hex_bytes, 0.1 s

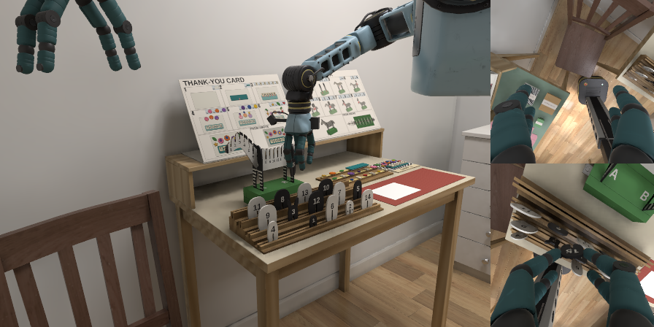R 137 248 904, 0 100 -1, 46 1 89, 30, tips 19 -23 132, 19 23 132, -19 30 131, -19 -31 131. L -204 -20 458, 0 100 0, 45 0 89, 112, tips 19 66 131, 19 -66 131, -19 -66 131, -19 66 131. Base. Camera 427, -1 26 96, 100 4 0

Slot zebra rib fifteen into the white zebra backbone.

82793C78B7EF8106A7DD7800800800800800800800800800800800800800800800800800800000800800800800800800800800800800800800800800800
